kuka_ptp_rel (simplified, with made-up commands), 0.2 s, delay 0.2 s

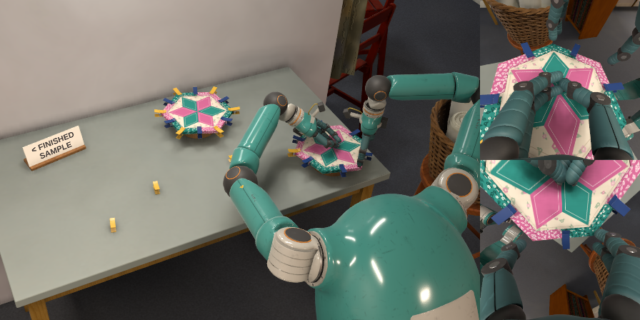R joints 141 85 -94 122 107 -87 110, 447 -231 901, 5 -5 -100, 70 -71 7, 106, tips 0 -62 146, 12 61 147, -12 61 147. L joints 107 22 -47 58 114 -80 33, 521 -175 886, -40 -72 -56, -90 42 11, 0, tips 0 7 144, 12 -3 146, -12 -1 143. Torso joints 324. Base. Camera -693 833 2182, 65 -36 -67, -45 -89 5

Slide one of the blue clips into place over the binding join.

R: PTP_REL {A1 0.42, A2 -0.96, A3 0.03, A4 2.07, A5 -1.33, A6 -0.29, A7 3.05}
R: GRIP(86.3)
R: SET_thumb({thumb_x 0.0, thumb_y 5.2, thumb_z 0.1})
R: SET_middle({middle_x 0.0, middle_y 0.1, middle_z 0.0})
